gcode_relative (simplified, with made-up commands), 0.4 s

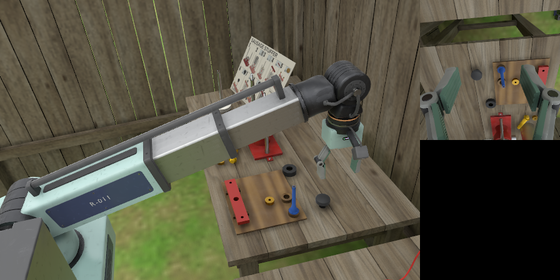R 33 -705 351, 0 0 -100, 5 100 0, 70. Base. Camera -570 -367 936, 82 -7 -57, -17 -98 -13

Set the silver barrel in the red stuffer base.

G91 G1 X90.2 Y25.6 Z-18.4 A0.1 B-0.2 C-8.8 S32.2
